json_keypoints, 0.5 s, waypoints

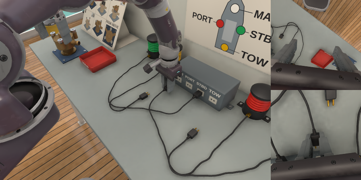R 528 -283 917, 0 0 -100, 45 89 0, 21. L 349 38 1188, 0 0 -100, 0 100 0, 94. Base. Camera -13 -471 1459, 61 39 -69, 46 -88 -10
{"right": {"points": [527.7, -283.6, 1036.5, 518.6, -301.2, 916.5, 536.8, -264.8, 916.6]}, "left": {"points": [348.9, 37.3, 1307.8, 348.7, 94.5, 1187.9, 348.7, -19.5, 1187.7]}, "base": [0.0, 0.0, 0.000]}

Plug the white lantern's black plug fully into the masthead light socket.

{"right": {"points": [552.3, -294.1, 1046.3, 547.4, -302.3, 926.2, 555.7, -284.1, 926.3]}, "left": {"points": [349.4, 37.1, 1307.7, 349.1, 94.3, 1187.8, 349.1, -19.7, 1187.7]}, "base": [0.1, -0.1, 0.000]}
